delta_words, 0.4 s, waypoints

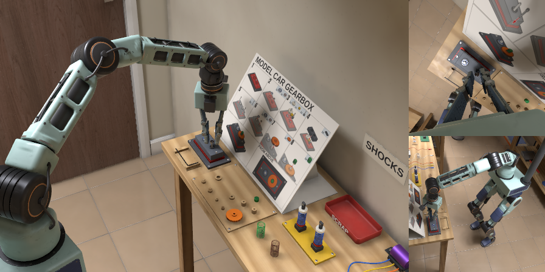R 13 1033 1295, 0 100 0, 99 0 -16, 19. Base. Camera 1104, -1 62 78, 100 1 0

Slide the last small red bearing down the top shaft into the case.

R up 6 near 1 B500500500
